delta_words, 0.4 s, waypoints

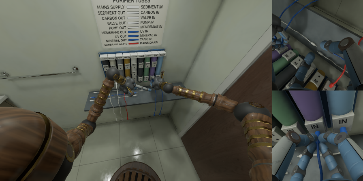R 179 593 759, -25 42 87, 56 80 -23, 8, tips 0 -14 178, 14 1 179, -1 14 179, -13 0 178. L -13 546 560, 45 83 33, -18 45 -87, 25, tips 0 22 179, 144 0 159, 0 -22 178, -146 0 158. Base. Head 15 44. Camera 1587, 0 70 72, 100 0 0

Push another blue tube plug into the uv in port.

R right 0 tipaway 0 open 34t500483500i517498500m501517500r482500500 L right 0 close 1i501500499m500500500r500500500 B500500500 E499500
